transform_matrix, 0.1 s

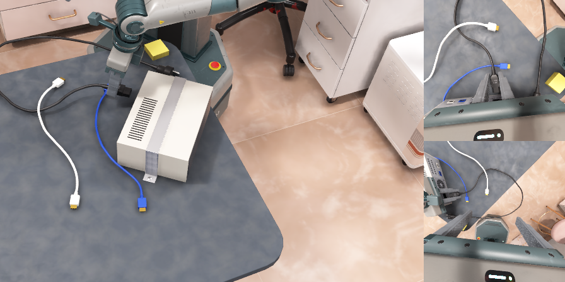R 623 49 269, 0 0 -100, 0 -100 0, 128. L 648 256 58, 6 -18 -98, -95 -31 0, 24. Camera 1508 901 1254, -56 -23 -79, -50 86 10
right matrix: 1.000 -0.001 -0.002 0.623 -0.001 -1.000 -0.001 0.049 -0.002 0.001 -1.000 0.269; gripper: 0.128
left matrix: 0.305 -0.951 0.055 0.648 -0.933 -0.310 -0.183 0.256 0.191 0.004 -0.981 0.058; gripper: 0.024

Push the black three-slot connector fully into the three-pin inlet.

right matrix: 1.000 -0.001 -0.001 0.623 -0.001 -1.000 -0.001 0.049 -0.001 0.001 -1.000 0.269
left matrix: 0.272 -0.961 0.054 0.645 -0.943 -0.278 -0.185 0.256 0.193 0.000 -0.981 0.059; gripper: 0.000
